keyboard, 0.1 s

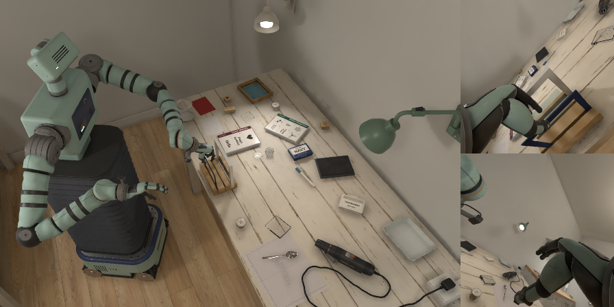R -335 1190 900, 77 64 4, 64 -76 -13, 73, tips 13 -3 104, 18 82 105, 3 82 106. L -174 1312 1162, 3 100 1, -92 3 -40, 9, tips 12 -24 105, 13 -55 105, 5 -36 62. Base. Camera 1462, -4 74 67, 100 6 0

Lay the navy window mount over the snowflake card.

L> f6
